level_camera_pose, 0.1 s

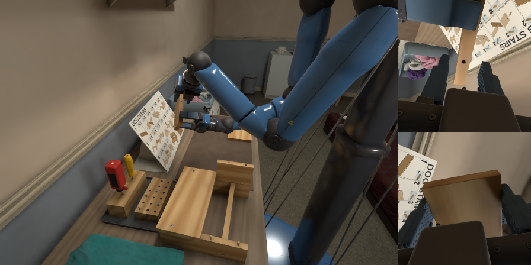R -82 402 766, -95 -24 -20, 31 -75 -59, 92. L -70 312 777, -31 75 59, -95 -24 -20, 42. Base. Camera 681, 0 52 85, 100 0 0
R479601442405476480531425441092 L483578444469575559405476480042 B500500500

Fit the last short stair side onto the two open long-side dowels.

R479601442405476480531425441082 L482579445
